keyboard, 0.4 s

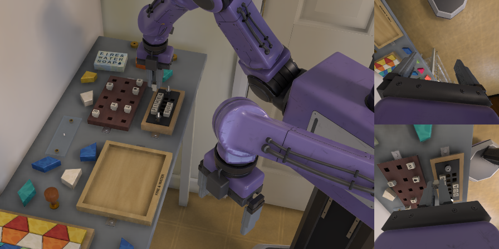R -51 888 1047, -1 100 0, 98 1 -21, 15. L 104 694 479, 0 100 0, 68 0 -73, 94. Camera 973, 4 71 70, 100 -5 0

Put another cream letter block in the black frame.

R> d33 f15 s18 x15
